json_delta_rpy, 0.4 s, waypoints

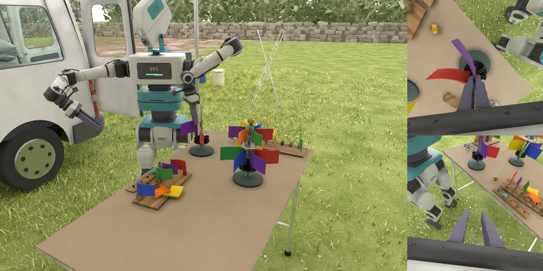R 475 -235 1002, -22 67 -71, 95 31 0, 31. L 294 256 974, -8 15 -99, -88 -48 0, 5. Base. Camera 1844 446 1527, -92 -9 -38, -9 100 -1

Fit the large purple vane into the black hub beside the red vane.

{"right": {"position": {"x": -0.1, "y": 0.2, "z": 0.1}}, "left": {"position": {"x": 1.8, "y": 0.1, "z": -5.5}, "grip": 0.00}, "base": {"forward": -0.2, "left": 0.0, "turn_left": 0.0}}
